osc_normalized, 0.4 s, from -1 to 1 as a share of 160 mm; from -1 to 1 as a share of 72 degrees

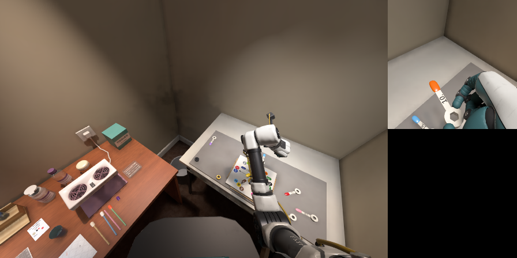R 464 -419 968, 39 -9 -91, -27 -96 -2, 13, tips 18 27 107, 18 65 108, 7 45 65, -10 43 58, -22 41 52. Base. Camera 76 -6 1516, 70 -1 -71, -2 -100 0

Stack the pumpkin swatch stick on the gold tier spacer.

[-0.015, 0.099, 0.103, -0.014, -0.014, -0.124, 1.00, 0.000, 0.000, 0.000, 0.000, 0.000, 0.000, 0.000, 0.000, 0.000, 0.000, 0.000, 0.000, 0.000, 0.000, 0.000, 0.000, 0.000, 0.000]
